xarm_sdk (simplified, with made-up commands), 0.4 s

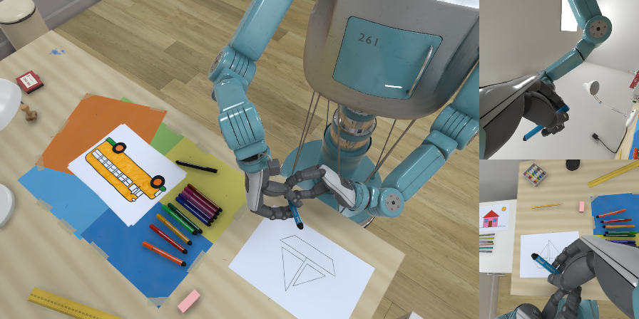R 534 -77 216, -23 78 -58, 54 -39 -74, 11, tips 15 30 124, 21 57 125, 4 56 126. L 486 -97 196, 54 -81 -23, 15 37 -92, 6, tips 14 -36 124, 20 -56 125, 5 -57 125. Camera 850 -40 875, -49 -23 -84, -40 92 -2
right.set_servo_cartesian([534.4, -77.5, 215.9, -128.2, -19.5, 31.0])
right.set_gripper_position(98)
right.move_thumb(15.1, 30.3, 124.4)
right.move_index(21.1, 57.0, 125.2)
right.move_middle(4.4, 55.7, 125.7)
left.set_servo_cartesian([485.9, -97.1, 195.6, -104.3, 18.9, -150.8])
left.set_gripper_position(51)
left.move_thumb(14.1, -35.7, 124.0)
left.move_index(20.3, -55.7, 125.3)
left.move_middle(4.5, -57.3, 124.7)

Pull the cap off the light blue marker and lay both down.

right.set_servo_cartesian([534.3, -77.4, 215.9, -128.2, -19.5, 31.0])
right.set_gripper_position(0)
right.move_thumb(17.1, 51.4, 118.1)
right.move_index(19.6, 43.5, 119.9)
right.move_middle(4.4, 49.5, 122.0)
left.set_servo_cartesian([485.9, -96.9, 195.5, -104.2, 18.9, -150.8])
left.set_gripper_position(0)
left.move_thumb(15.9, -52.8, 118.0)
left.move_index(19.6, -42.5, 120.2)
left.move_middle(4.1, -51.8, 122.0)
